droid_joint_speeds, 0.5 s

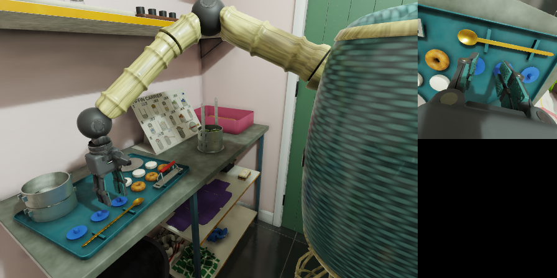R joints 118 2 46 92 -53 -52 71, 726 126 66, -3 0 -100, 12 99 0, 45. Torso joints 608. Base. Camera 192 504 471, 42 -83 -37, -90 -44 -3

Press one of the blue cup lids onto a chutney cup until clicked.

[-0.03, -0.15, 0.03, -0.10, 0.00, 0.00, 0.10, 0.60, 0.001, 0.000, 0.000, 0.000]
